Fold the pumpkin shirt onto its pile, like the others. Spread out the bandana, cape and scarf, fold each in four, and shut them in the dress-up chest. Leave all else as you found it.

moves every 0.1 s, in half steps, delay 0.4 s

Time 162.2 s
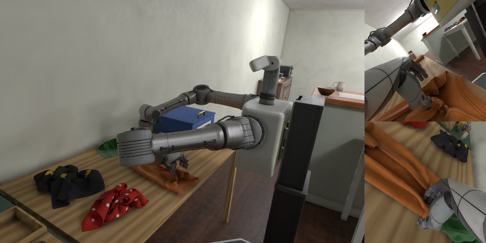C518 R452650572522594526439534428055t513515634i525586635m506586635r489587632e533568608 L506647515527591532441542431054t513485634i525414635m506414635r488413631e470570408

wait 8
R504496501496500504500 L504494504497500503500
R506492500490500507500 L506490506493500507500
R508490500487500510500 L509486508489498511500
R508488500485500513500 L511484511483498514500
R508488500482500516500e527508535 L513482513482500516500e481416565
R508490500480500517500e530512535 L517482514482502516500e482388595
R507492499482500516500e526516531 L518486513483502514500e492358633
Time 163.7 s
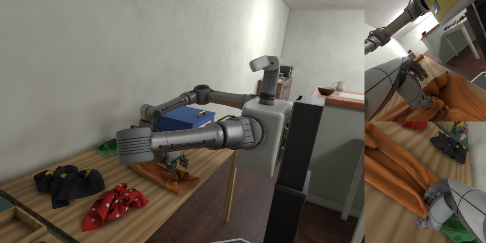C518 R452649572520595523438530427055t513515634i525586635m506586635r489587632e535568610 L506646515526592530440539430055t513485634i525414635m506414635r488413631e469568409

R506494500483500514500 L511490508483500514500e508350648
R506494500485500513500 L503494506485498516500e523372641
R506496500483500514500 L506498506483500517500
R507500499482500516500 L510500507480500517500e549408655
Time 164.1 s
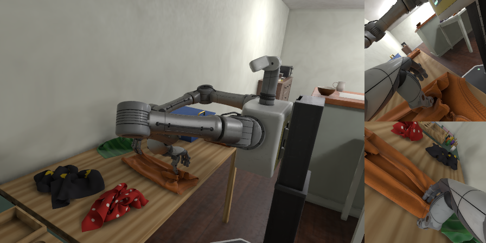C518 R453647571510599512436515425055t513515634i525586635m506586635r489587632e541569618 L508644517516597518437524426055t513485634i525414635m506414635r488413631e466550423

R506502500479500518500 L511504511479500518500e559424654
R507504499479500518500 L511508511479500518500
R506504497477500517500 L511510508479500518500
R504502496477500517500 L510510507479500518500
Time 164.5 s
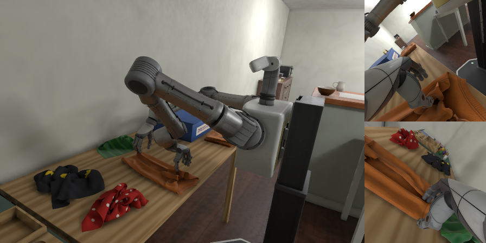C518 R453646571500600500436500424055t513515634i525586635m506586635r489587632e546572624 L509643519507600507436510424055t513485634i525414635m506414635r488413631e470522453

R503504494482500516500 L509508506480502517500
R499504493486500514500 L504506501485502513500
R491502486492500509500 L496502490492500509500
R484502476 L484502479496500504500
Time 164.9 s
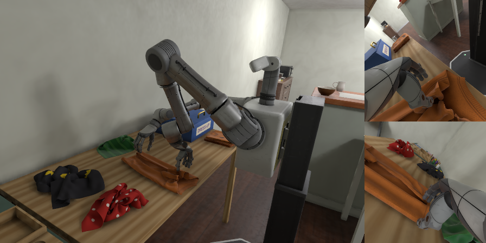C518 R453647570487598485437480425055t513515634i525586635m506586635r489587632e553581629 L510644520494600493436490423055t513485634i525414635m506414635r488413631e484508484

R480500472 L479500470497500503500
R480500472500502500500 L477500469e472504466
R483498477 L479500470e464506456
R486498477 L480500475e464508454
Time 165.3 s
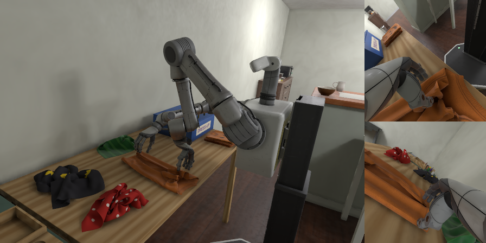C518 R452648568478594474440466428055t513515634i525586635m506586635r489587632e557589630 L510646520485597482438476426055t513485634i525414635m506414635r488413631e497504500

R487498482 L481500473e469508455
R489498483 L483498475e470508456
R490498484 L483498477e474506461
R493498487 L484498479e479506468
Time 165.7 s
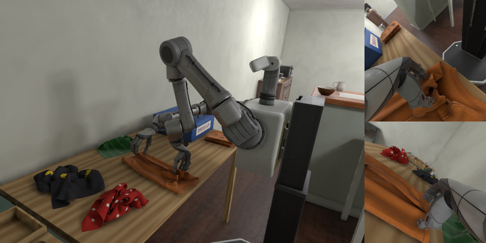C518 R448648563478594474439466429055t513515634i525586635m506586635r489587632e552589626 L505646514483597481438474426055t513485634i525414635m506414635r488413631e492505494

R496498490 L487500482e483508475
R499498493 L491498489e487506482
L497498494e493506490
R501496499
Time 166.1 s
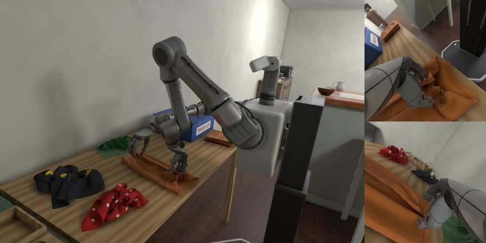C518 R445648560478594474439466429055t513515634i525586635m506586635r489587632e549589624 L501646509484597481438475426055t513485634i525414635m506414635r488413631e487505485

hold
L501498499
hold
hold
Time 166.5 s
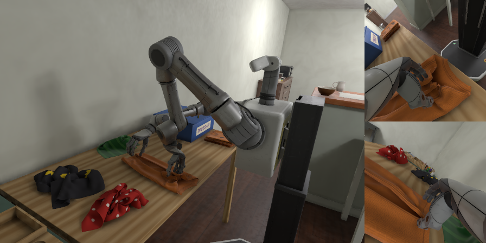C518 R444648558478594474439466429055t513515634i525586635m506586635r489587632e548589623 L498646506483597481438475426055t513485634i525414635m506414635r488413631e485506481

hold
R503498497 L501498499
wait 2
L501500499
hold
R503490500501500499500t501503500i500497500m500497500r500497500 L499492501t500497500i500503500m500503500r500503500
R503476500504502496500t501505500i500495500m500495500r500495500e490468499 L492480503501498499500t501495500i500505500m500505500r500505500
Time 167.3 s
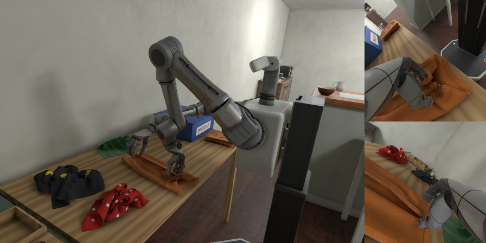C518 R444648558478594474439466429055t513515634i525586635m506586635r489587632e548589622 L498646506483597480438474426055t513485634i525414635m506414635r488413631e485506481

R504458501507506493500 L482466507506494497500
R504440501513508490500t500508499i500496499r500494500 L473452507507492496500t500492499i500504499r500506500e491486415
R507432501514510489500t500499500i500499500r500499500 L468444510507490493500t500501500i500501500r500501500e491488401
R510432504514512486500t500502500i500499500m500499500 L466444511506486494500t500498500i500501500m500501500r500501500e492496402
R511438508511516486500t500498501i500501501 L465446516507482496500t500502501i500499501r500498500
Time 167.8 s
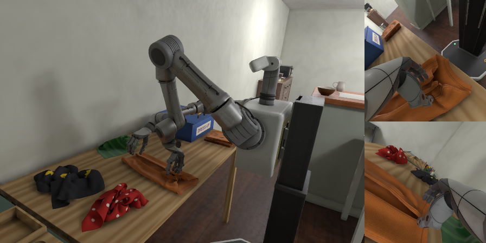C518 R444645559479595476438468429048t513518634i525583635m506583635r489583632e547586623 L497643507484597481438475425048t513481634i525417635m506417635r488417631e485505478

R513442513507520487500 L465450516504478499500r500499500
R516446513503524492500t500499500 L468454516503474500500e511490463
R520448514501524493500 L469454517500474500500e513488470
R523450514503524492500 L470454516500474500500e513488476
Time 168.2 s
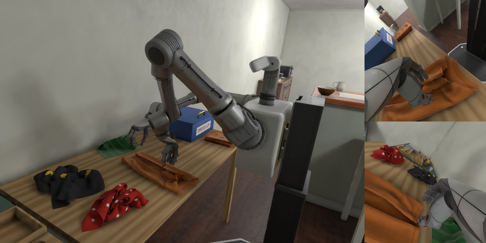C518 R446632560487598486430481432044t514521634i524580635m506581635r489581632e546569623 L490632509490598485444482419043t514479634i525420635m506419635r488419631e484502460

R524450515503524492500 L469454514501472501500e514486480
R524452515503524492500 L469456514501472501500e514488483
R527454518503524492500 L470458513501474501500e513488487
R530454518503524492500 L472458514501474501500e514488491
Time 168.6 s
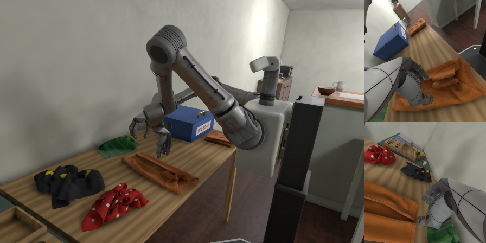C518 R449621563491599491418488444044t514520634i525581636m506581635r489582632e548556624 L482623513494599485460484410044t514480634i525419636m506420635r488418631e487499449

R533456521503524492500 L472460514500474500500e513488496
R534460520503524492500 L473462513500472500500e513490499
R537462520503524492500 L473466513501472501500e510490499
R538464521503524492500 L473466513501474501500e506496494
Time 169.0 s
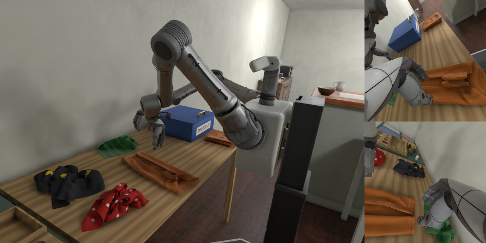C518 R454612567496600494409494460045t514520634i525581636m506581635r489582632e552546626 L475614515496599485479484404044t514480634i525419636m506420635r488418631e490496445

R540466522503524492500 L476468513501474501500e501500490
R541470524503524492500 L477472511501474501500e500504489
R544472524503524492500 L479474510501474501500e497504492
R547476527503524492500 L479478510501472501500e497504494
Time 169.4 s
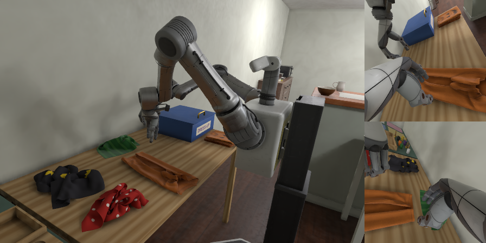C518 R461604571501600496403500477045t514520634i525581636m506581635r489582632e558538627 L469606518500599485499485401044t514480634i525419636m506420635r488418631e494493443

R548480528504524490500 L480480511501472501500e494504497
R548486528503524489500 L483484509500474500500e493506499
R545488525503522492500 L484488507500476500500e494506500
R541494521501518493500 L487492507501480501500e494506503
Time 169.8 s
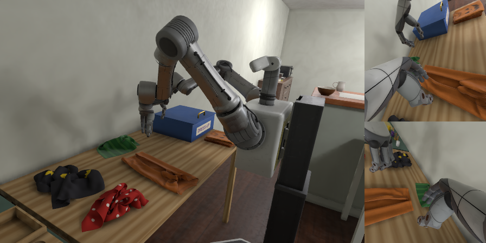C518 R470598577506600497400506495045t514520634i525581636m506581635r489582632e565531629 L464600521503599485518485403044t514480634i525419636m506420635r488418631e495493440

R534496517503514494500 L492494506501484501500e494506503
R524498513501510496500 L496496504501490501500e494504503
R511498506
R504498501 L501498499
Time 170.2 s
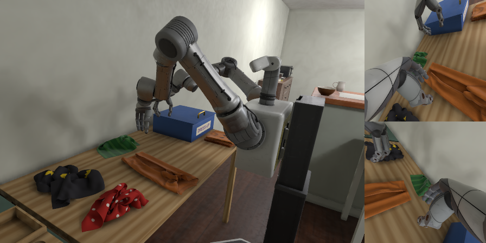C518 R479595582511599497401511512045t514520634i525581636m506581635r489582632e572526631 L460598523505599486535485408044t514480634i525419636m506420635r488418631e494493439

hold
hold
L503498500500498500500 B499502499
B494508496
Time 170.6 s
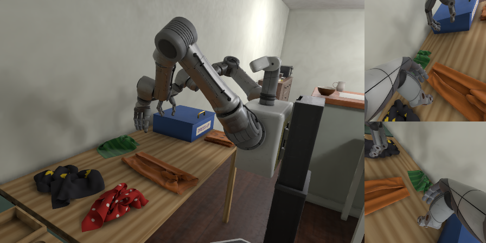C518 R483595585513599497403513518045t514520634i525581636m506581635r489582632e575525632 L459597524506599487541486410044t514480634i525419636m506420635r488418631e494494439

B488518492
B481529488
B475539485
B469546482
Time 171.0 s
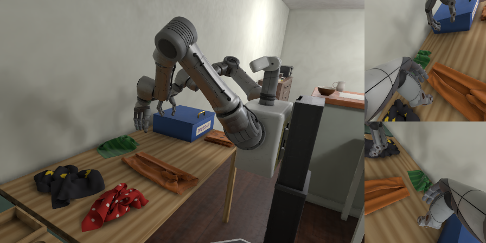C518 R483595585513599497403514518045t514520634i525581636m506581635r489582632e575525631 L459597524506599487541486410044t514480634i525419636m506420635r488418631e494494439

B466551479
B465554477
B464556476
B464554477
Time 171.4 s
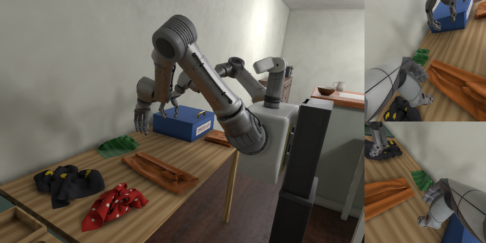C518 R488595573513599496403514521045t514520634i525581636m506581635r489582632e580525619 L461597513505599487538486409044t514480634i525419636m506420635r488418631e493494429

B466551479
B470546481
B475539484
B481529488
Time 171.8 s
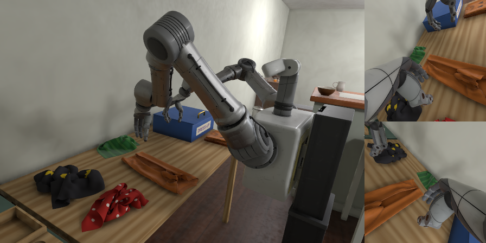C518 R494595554513599496405514528045t514520634i525581636m506581635r489582632e589525594 L463597495504599486532486406044t514480634i525419636m506420635r488418631e490494410

B487519492
B494509496
hold
hold
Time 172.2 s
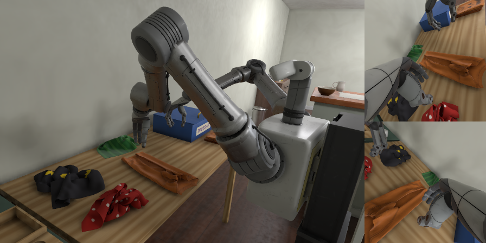C518 R497595537513599495406514533045t514520634i525581636m506581635r489582632e595525571 L464597480504599487527486405044t514480634i525419636m506420635r488418631e486494393

hold
hold
hold
hold
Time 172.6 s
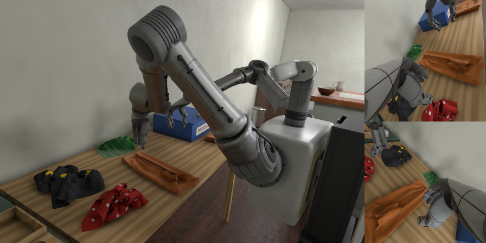C518 R498595535513599495407514534045t514520634i525581636m506581635r489582632e597525565 L464597478504599486526486404044t514480634i525419636m506420635r488418631e485494389

hold
hold
hold
hold
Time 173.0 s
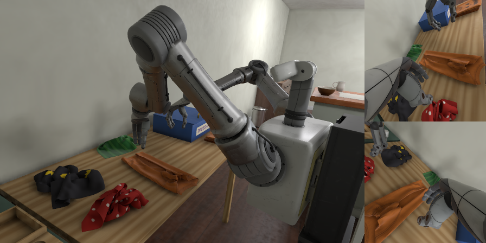C518 R498595534513599495407514534045t514520634i525581636m506581635r489582632e597525565 L464597478504599486526486404044t514480634i525419636m506420635r488418631e485494389

R513504493t500501500i500499500r500498500 L516504501501498501500t500498500i500502500r500502500e494506506
R525512486500498503500t500506499i500496499m500498499 L530512507t501493499i500504499m500502500e487512507
R535522479501498504500t500502500i500498500m500499500 L545520511503496500500t500498500i500502500m500501500r500501500e472526500
R541530476501498504500t500504500i500497500m500499500 L555526515506494500500m500501500r500501500e452548492
R545538471501496504500t500508499i500495499m500497500 L559534517507494501500e438568492
